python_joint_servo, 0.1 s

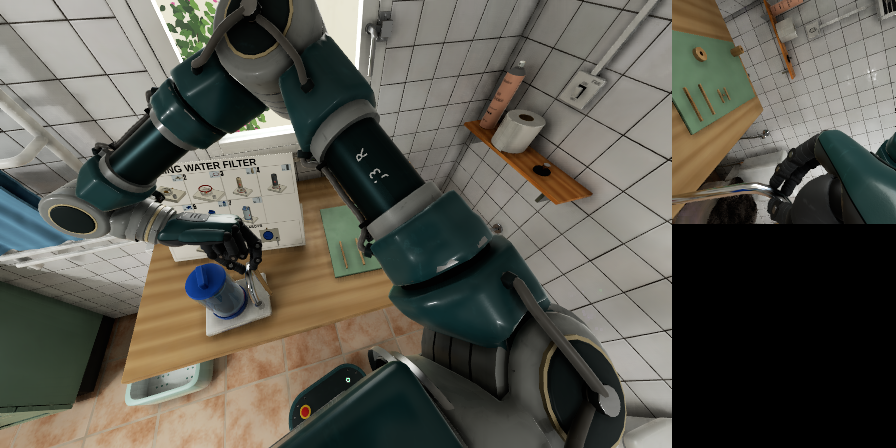R joints 115 -3 -122 89 138 -115 162, 365 5 279, -52 -15 -84, -7 -97 21, 7, tips 15 35 124, 24 57 125, 6 57 125, -10 43 56, -22 42 51. Torso joints 803. Base. Head -31 53. Camera 118 -39 656, 51 -31 -80, -51 -86 0
arm.servo_j([2.012, -0.048, -2.138, 1.547, 2.400, -2.007, 2.825])
arm.gripper.move(0.007)
arm.move_thumb(0.015, 0.035, 0.124)
arm.move_index(0.024, 0.057, 0.125)
arm.move_middle(0.006, 0.057, 0.125)
arm.move_ring(-0.010, 0.043, 0.056)
arm.move_little(-0.022, 0.042, 0.051)
torso.move(0.803)
base.move(0.000, 0.000, 0.000)
head.move(-0.540, 0.926)

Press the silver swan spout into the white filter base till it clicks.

arm.servo_j([2.011, -0.048, -2.138, 1.546, 2.399, -2.007, 2.824])
arm.gripper.move(0.000)
arm.move_thumb(0.016, 0.045, 0.120)
arm.move_index(0.023, 0.051, 0.123)
arm.move_middle(0.006, 0.053, 0.123)
arm.move_ring(-0.010, 0.044, 0.055)
arm.move_little(-0.021, 0.041, 0.051)
